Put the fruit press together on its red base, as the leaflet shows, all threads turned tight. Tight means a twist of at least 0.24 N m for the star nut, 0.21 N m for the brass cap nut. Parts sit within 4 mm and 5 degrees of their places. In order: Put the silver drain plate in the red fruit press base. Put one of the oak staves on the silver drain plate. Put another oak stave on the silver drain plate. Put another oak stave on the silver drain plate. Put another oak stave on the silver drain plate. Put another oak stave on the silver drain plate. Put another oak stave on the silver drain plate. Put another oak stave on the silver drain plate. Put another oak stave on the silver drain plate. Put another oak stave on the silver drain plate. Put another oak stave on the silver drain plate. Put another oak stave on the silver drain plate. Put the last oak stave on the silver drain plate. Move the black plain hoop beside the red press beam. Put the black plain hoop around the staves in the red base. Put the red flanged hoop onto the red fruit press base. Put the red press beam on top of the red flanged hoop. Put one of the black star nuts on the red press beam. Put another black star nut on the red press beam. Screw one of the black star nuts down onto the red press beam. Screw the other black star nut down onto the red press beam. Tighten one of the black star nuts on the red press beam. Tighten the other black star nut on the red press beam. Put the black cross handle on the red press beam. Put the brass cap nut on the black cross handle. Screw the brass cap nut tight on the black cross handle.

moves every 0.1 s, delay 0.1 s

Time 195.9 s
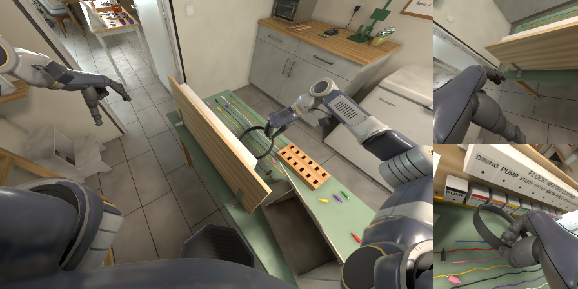C554 R562620352500600500400500493000t515542623i521555626m506555626r490544556l478542551e612571285 L421574339500600500468500405096t515512623i523394624m506394625r490460566l479461560e378568262

R500443499e499473504
R500443499e497472506
R500444499e495470505
R500448499e493472506
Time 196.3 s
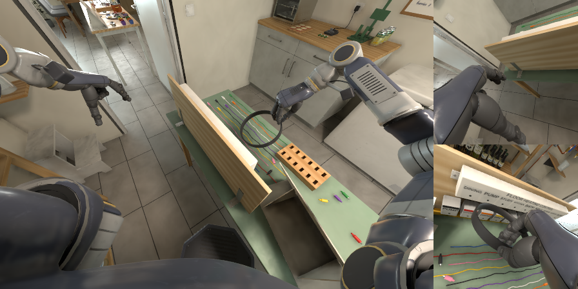C554 R563595352500600500400500493000t516541623i525554626m506555626r490544556l478542551e612558287 L421574339500600500468500405096t515512623i523394624m506394625r490460566l479461560e378569262

R500459499
R500471498
R501485498
hold
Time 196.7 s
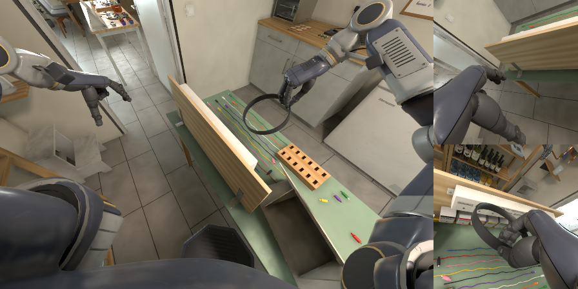C554 R562578352500600500400500493000t516541623i525554626m506555626r490544556l478542551e609549288 L421575339500600500468500405096t515512623i523394624m506394625r490460566l479461560e378569262

hold
hold
hold
Rt504532483m498477485
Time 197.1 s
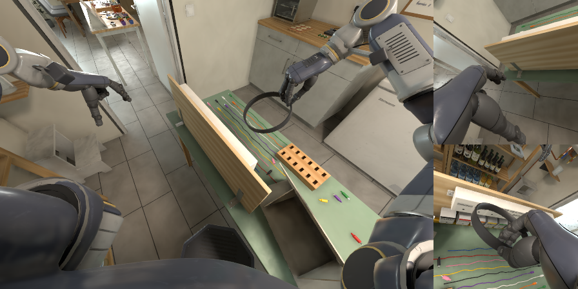C554 R563577352500600500400500493000t516541623i525554626m506555626r490544556l478542551e609549289 L421574339500600500468500405096t515512623i523394624m506394625r490460566l479461560e378569262

hold
hold
B498498498
R500499498 B493492492
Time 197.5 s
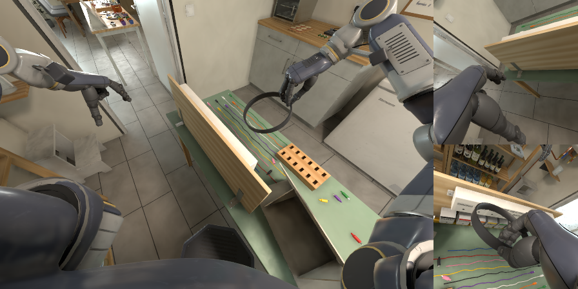C554 R563577352500600500400500493000t516541623i525554626m506555626r490544556l478542551e609549289 L421575339500600500468500405096t515512623i523394624m506394625r490460566l479461560e378569261

R501499497 B485484483
B477475474
B469468466
B463462460
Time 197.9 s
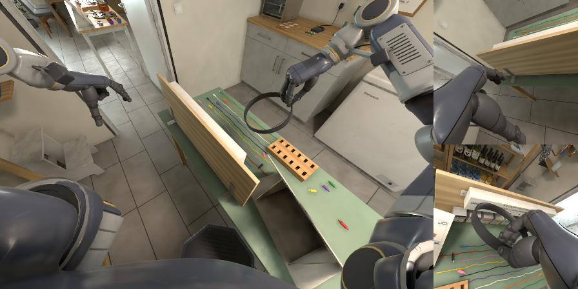C555 R563577351500600499400500493000t516541623i525554626m506555626r490544556l478542551e609549290 L422575338500600499468500405096t515512623i523394624m506394625r490460566l479461560e377568260

B459458455
B456455451
Rt504531484m498477484 B454454450
B455455450
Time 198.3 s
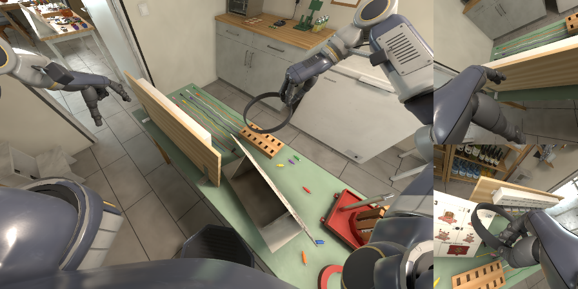C554 R562577352500600500400500493000t516541623i525554626m506555626r490544556l478542551e606549293 L421574338500600500468500405096t515512623i523394624m506394625r490460566l479461560e375569261

B457456452
B460459455
B465464461
B471470468
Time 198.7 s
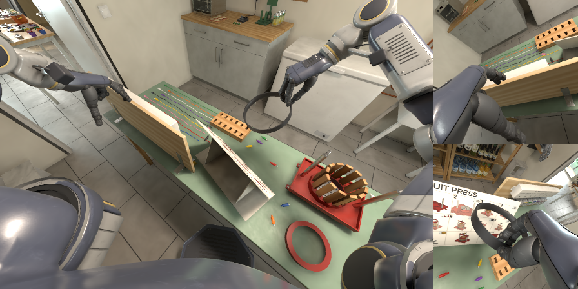C554 R562577352500600500400500493000t516541623i525554626m506555626r490544556l478542551e606549293 L421574339500600500468500405096t515512623i523394624m506394625r490460566l479461560e374569262

B478477476
B486485484
B494493492
B498494495
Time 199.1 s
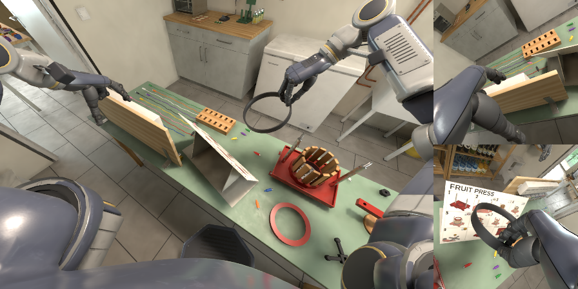C554 R562577353500600500400500493000t516541623i525554626m506555626r490544556l478542551e607549291 L421574339500600500468500405096t515512623i523394624m506394625r490460566l479461560e376569263

B496487489
B491475480
B487464471
B484455464
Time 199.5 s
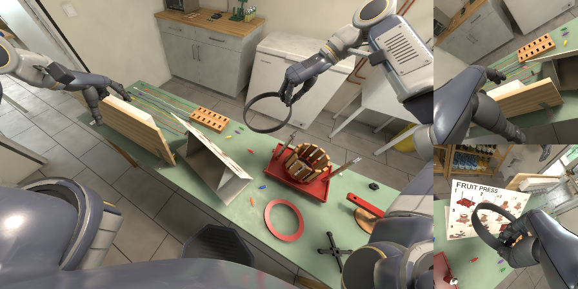C555 R563577352501600499400501493000t516541623i525554626m506555626r490544556l478542551e610549289 L423575338501600499468500405096t515512623i523394624m506394625r490460566l479461560e378569259

B481448458
Rt503531484i493479489 B478444454
B477441451
B477440450
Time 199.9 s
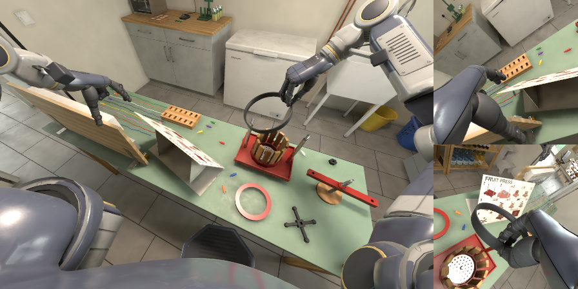C554 R563577352500600499400500493000t516541623i525554626m506555626r490544556l478542551e605549291 L421574338500600500468500405096t515512623i523394624m506394625r490460566l479461560e373568260

B478441451
Rm498476483 B478444453
B480449457
B483456463
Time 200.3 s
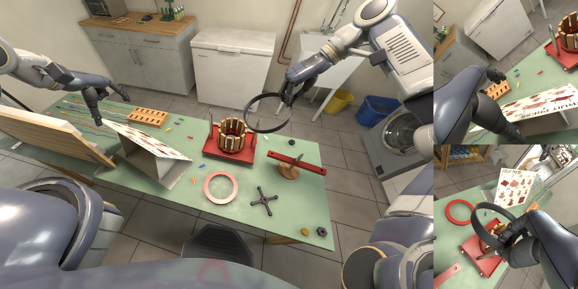C554 R562577352500600500400500493000t515541623i525553626m506555626r490544556l478542551e605549292 L421574338500600500468500405096t515512623i523394624m506394625r490460566l479461560e373569261

B487464470
B491474478
B495484487
hold
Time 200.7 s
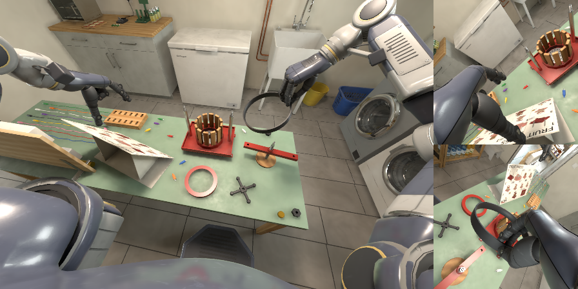C554 R562577353499600500400499493000t515541623i525553626m506555626r490544556l478542551e606549290 L421574339500600500468500405096t515512623i523394624m506394625r490460566l479461560e375569262

hold
hold
hold
Rt503530485
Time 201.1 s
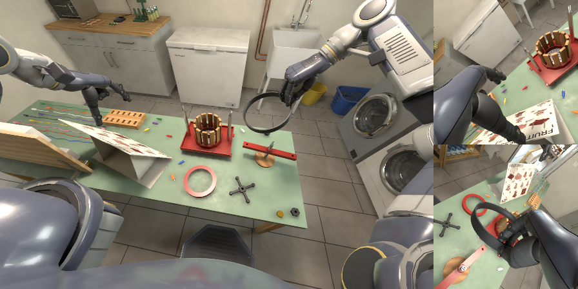C554 R563577352500600499400500493000t515541623i525553626m506555626r490544556l478542551e610549288 L422575339500600500468500405096t515512623i523394624m506394625r490460566l479461560e379569261

hold
hold
hold
hold
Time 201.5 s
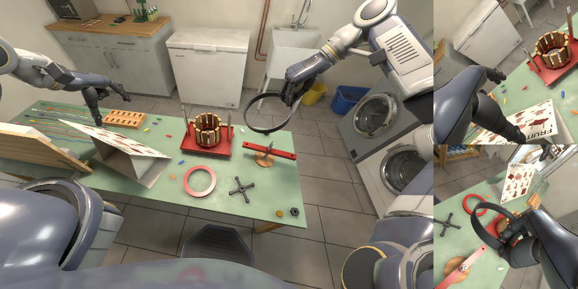C554 R563577352500600500400500493000t515540623i525553625m506555625r490544556l478542551e609549289 L421574339500600500468500405096t515512623i523394624m506394625r490460566l479461560e377569262

hold
R506511492
R512524485
R518536480e519523479
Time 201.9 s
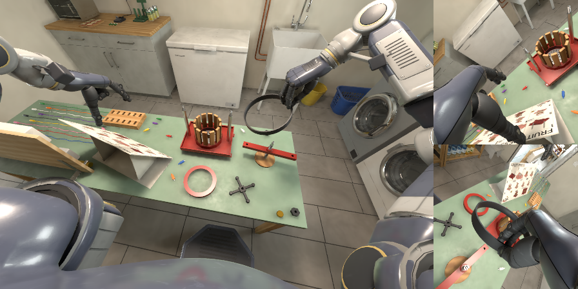C554 R564580350500600500400500493000t515540623i525553625m506554625r490544556l478542551e611550287 L422575339500600500468500405096t515512623i523394624m506394625r490460566l479461560e378569261

R520543477e519525476 Le500500501
R521546475500499501500e518529473
R521546475e515528473
R521547475e512527474
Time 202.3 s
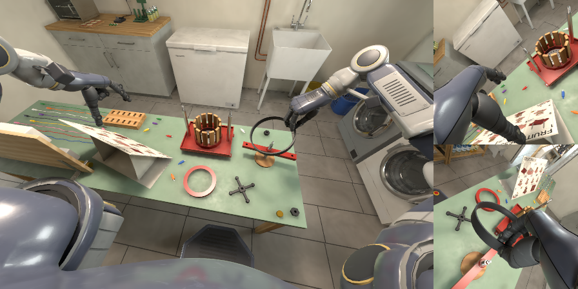C554 R572600341500600500400500492000t515540623i525553625m506554625r490544556l478542551e619561277 L421574339500600500468500405096t515512623i523394624m506394625r490460566l479461560e378569262

R520546475e510526472
R520546475e507525474
R521546475500499500500e505523474
R521547475
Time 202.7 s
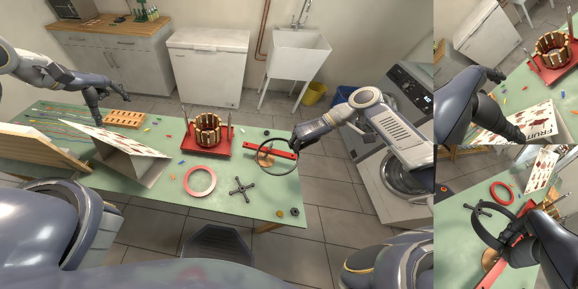C554 R582621331500600500400500492000t515540623i525553625m506554625r490544556l478542551e624573264 L421574339500600500468500405096t515512623i523394624m506394625r490460566l479461560e378569262

R520547475
R520545476e499521477
R519542477e498517480
R515534481e498513485
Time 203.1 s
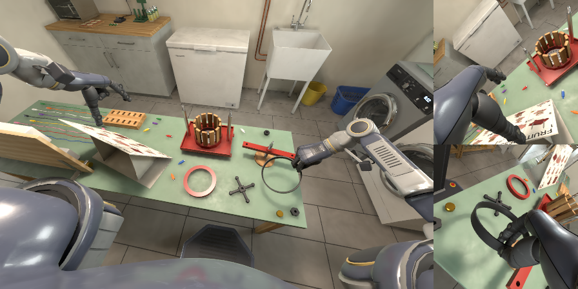C554 R591642320500600500400500491000t515540623i525553625m506554625r490544556l478542551e624583253 L421574339500600500468500405096t515512623i523394624m506394625r490460566l479461560e378569262

R511525487500499500500
R507522493
R504523497
R503525499
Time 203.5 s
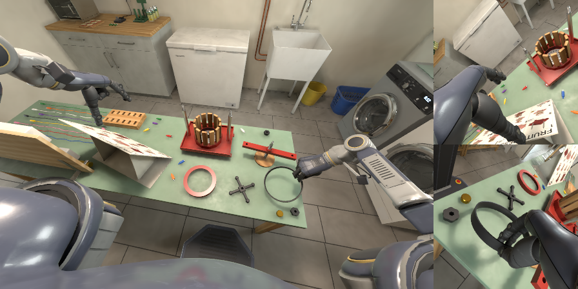C554 R595654316500600500400500491000t515540623i525553625m506554625r490544556l478542551e623588248 L421574339500600500468500405096t515512623i523394624m506394625r490460566l479461560e378569262

R503525500
R504525500e495507507
R503525499
R503524499
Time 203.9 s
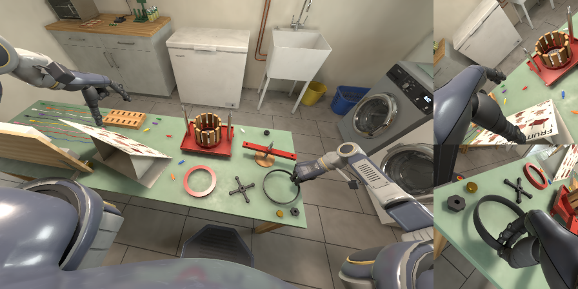C554 R597665316500600500400500491000t515539624i525552625m506553625r490544556l478542551e620593250 L421574339500600500468500405096t515512623i523394624m506394625r490460566l479461560e378569262

R503521499
R502512499t504533483i494482491
hold
hold
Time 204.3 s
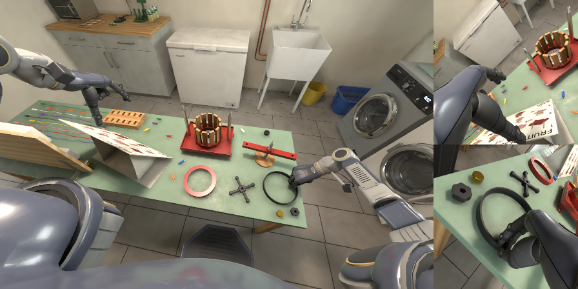C554 R598673316500600499400500491000t515538624i524550624m506552624r490544556l478542551e618597252 L421574339500600500468500405096t515512623i523394624m506394625r490460566l479461560e378569262

Rt504535482i495484491m498480485
hold
hold
R500499500
hold
R500499500
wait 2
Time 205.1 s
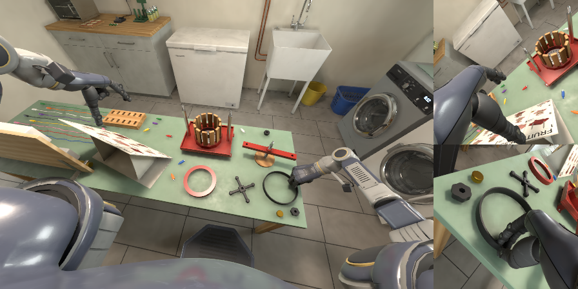C554 R598673316500600499400500491000t515538624i525550624m506552624r490544556l478542551e618596252 L421574339500600500468500405096t515512623i523394624m506394625r490460566l479461560e378569262

Rt503527488i495488494m498485490
Rt501510497i498496498m499495497
Rt500499500i501501500m500501500
Rt500498500i502502500m500502500
Rt500497500i501503500m500502500
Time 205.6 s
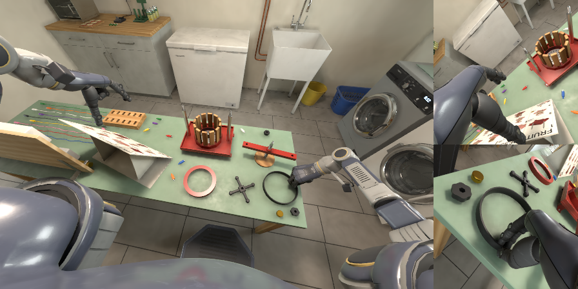C554 R598673316500600500400500491001t515537625i524552624m506553624r490544556l478542551e618596252 L421574339500600500468500405096t515512623i523394624m506394625r490460566l479461560e378569262

Rt500496500i501504500m500503500
Rt500492499i501511500m500509500r500498504l500499504
Rt500494500i500510501m500509501l500499503
Ri499507501m500507501r500498507l501498505
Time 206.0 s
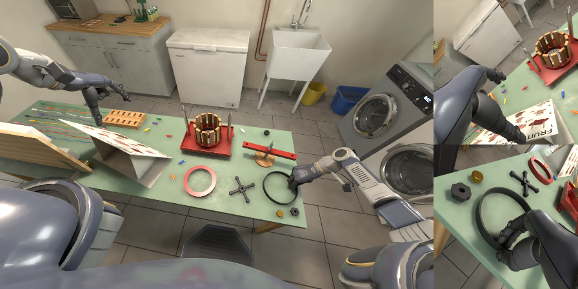C554 R598673316500600500400500491011t515531624i525558624m506558624r490543556l478541552e618597252 L421574339500600500468500405096t515512623i523394624m506394625r490460566l479461560e378569262

Rr500499504l500500503
Ri499501500r500500504l500500503
Rr500500502l500500502
R500500499t500501500r500500502
